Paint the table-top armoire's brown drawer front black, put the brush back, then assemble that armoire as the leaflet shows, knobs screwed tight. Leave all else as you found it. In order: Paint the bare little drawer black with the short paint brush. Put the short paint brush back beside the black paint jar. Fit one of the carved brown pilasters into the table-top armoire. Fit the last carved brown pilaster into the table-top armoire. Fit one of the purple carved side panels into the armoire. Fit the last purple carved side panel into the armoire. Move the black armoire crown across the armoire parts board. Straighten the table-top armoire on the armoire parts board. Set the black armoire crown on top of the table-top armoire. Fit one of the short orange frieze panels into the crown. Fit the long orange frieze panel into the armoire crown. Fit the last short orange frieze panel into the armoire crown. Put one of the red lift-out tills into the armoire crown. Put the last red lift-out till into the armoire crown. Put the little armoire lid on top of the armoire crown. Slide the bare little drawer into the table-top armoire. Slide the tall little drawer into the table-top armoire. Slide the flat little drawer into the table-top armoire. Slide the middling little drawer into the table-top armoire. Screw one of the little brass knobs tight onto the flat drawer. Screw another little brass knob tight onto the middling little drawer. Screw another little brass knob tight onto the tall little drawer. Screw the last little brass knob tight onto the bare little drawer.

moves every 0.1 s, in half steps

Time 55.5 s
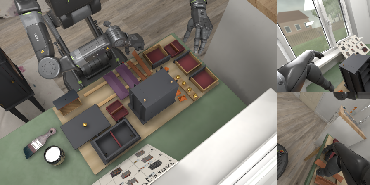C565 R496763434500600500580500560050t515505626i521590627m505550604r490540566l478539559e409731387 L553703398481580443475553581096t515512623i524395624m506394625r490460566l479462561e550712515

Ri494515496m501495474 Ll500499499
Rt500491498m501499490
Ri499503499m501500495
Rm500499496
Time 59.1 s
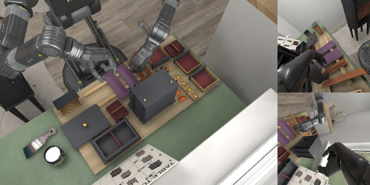C565 R474691356534582454580500560020t515522624i515571626m506544574r490540566l479539560e380696371 L501762408500600500577500564029t515476624i524431625m506432625r490460566l478461559e542725495

hold
R502498504 L503500502
hold
hold
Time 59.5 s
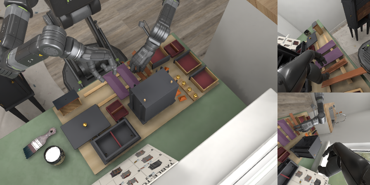C565 R475692356534582454580500560020t515522624i515571626m506544574r490540566l479539560e380696371 L502762408500600500577500564029t515476624i524431625m506432625r490460566l478461559e542725495

hold
L500516503
L502532501
L502538501
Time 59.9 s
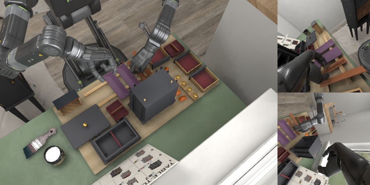C565 R475691356534582454580500560020t515522624i515571626m506544574r490540566l479539560e380696371 L502766408500600500577500564029t515476624i524431625m506432625r490460566l478461559e541726495

L502534501
L502528504
L504520505
L507514508
